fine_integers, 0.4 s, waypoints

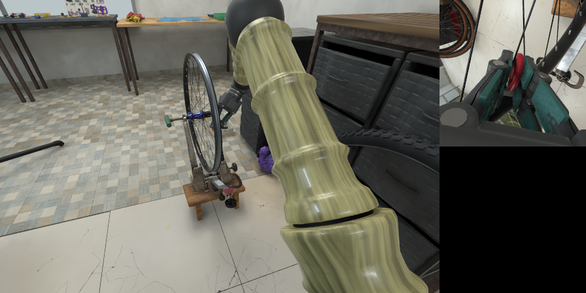R 794 -461 579, -9 68 -73, -42 -69 -59, 12. Base. Head -33 36. Camera 124 -49 1040, 68 -44 -59, -54 -84 0
79373,-46120,57919,-23594,4802,3158,1231,0,0,0,-5740,6261

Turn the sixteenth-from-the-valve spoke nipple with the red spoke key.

79841,-45915,57603,-22699,4920,2846,631,-1,0,3,-5721,6270
